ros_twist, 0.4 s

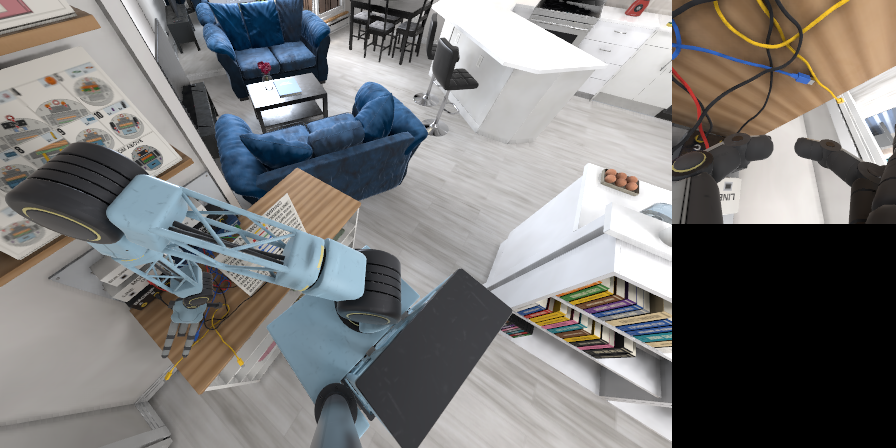R 504 500 963, 23 54 -81, -85 52 11, 22, tips 0 -24 158, 30 125 157, 0 22 160, -30 124 158. Base. Camera -7 158 1899, 41 -35 -84, -65 -76 0

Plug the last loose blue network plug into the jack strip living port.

twist: {linear: {x: -0.049, y: 0.030, z: -0.061}, angular: {x: -0.16, y: 0.04, z: 0.82}}
gripper: {position: 0.022}
thumb: {thumb_x: 0.000, thumb_y: 0.000, thumb_z: 0.000}
index: {index_x: 0.000, index_y: 0.000, index_z: 0.000}
middle: {middle_x: 0.000, middle_y: 0.000, middle_z: 0.000}
ring: {ring_x: 0.000, ring_y: 0.000, ring_z: 0.000}
cmd_vel: {linear: {x: 0.000, y: 0.000}, angular: {z: 0.000}}
